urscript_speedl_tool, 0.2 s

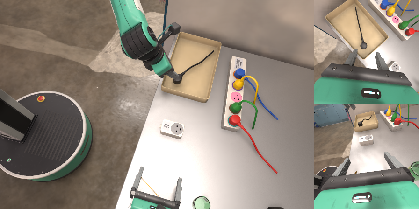R 38 692 70, 24 44 87, 96 1 -27, 108. L 73 626 418, 48 85 20, 38 0 -92, 56. Camera 779, 4 91 41, 100 -4 0

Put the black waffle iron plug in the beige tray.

speedl(in_tool([0.000, 0.000, 0.000, 0.00, 0.00, 0.00]), a=5) # right
rq_move(4) # right
speedl(in_tool([0.001, 0.005, -0.027, 0.00, 0.00, 0.00]), a=5) # left
rq_move(124) # left
